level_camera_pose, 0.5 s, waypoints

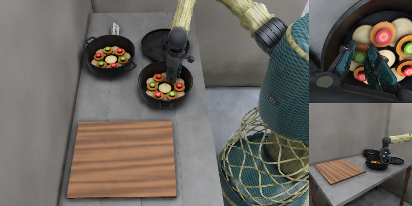R 90 1133 1095, -3 100 3, -48 1 -88, 29. Base. Camera 1993, 0 78 63, 100 0 0
R523783524497600503452501412029 B500500500

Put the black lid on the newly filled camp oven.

R522783524497600503452501412041
